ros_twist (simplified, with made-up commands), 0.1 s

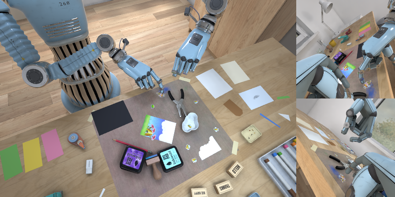R 499 247 18, 20 11 -97, 84 49 23, 73, tips 16 23 126, 16 155 127, 7 69 81, -9 63 72, -21 61 63. L 542 352 119, -2 3 -100, -50 87 4, 0, tips 16 -72 126, 17 -106 127, 7 -69 81, -9 -63 72, -21 -61 62. Camera 880 26 641, -44 26 -86, 44 90 4

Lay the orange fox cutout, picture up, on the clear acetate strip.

right_twist: {linear: {x: 0.002, y: 0.007, z: -0.033}, angular: {x: 0.00, y: 0.00, z: 0.00}}
right_gripper: {position: 0.073}
right_thumb: {thumb_x: 0.000, thumb_y: 0.000, thumb_z: 0.000}
right_index: {index_x: 0.000, index_y: 0.000, index_z: 0.000}
right_middle: {middle_x: 0.000, middle_y: 0.000, middle_z: 0.000}
right_ring: {ring_x: 0.000, ring_y: 0.000, ring_z: 0.000}
right_little: {little_x: 0.000, little_y: 0.000, little_z: 0.000}
left_twist: {linear: {x: 0.000, y: 0.000, z: 0.000}, angular: {x: 0.00, y: 0.00, z: 0.00}}
left_gripper: {position: 0.000}
left_thumb: {thumb_x: 0.000, thumb_y: 0.000, thumb_z: 0.000}
left_index: {index_x: 0.000, index_y: 0.000, index_z: 0.000}
left_middle: {middle_x: 0.000, middle_y: 0.000, middle_z: 0.000}
left_ring: {ring_x: 0.000, ring_y: 0.000, ring_z: 0.000}
left_little: {little_x: 0.000, little_y: 0.000, little_z: 0.000}
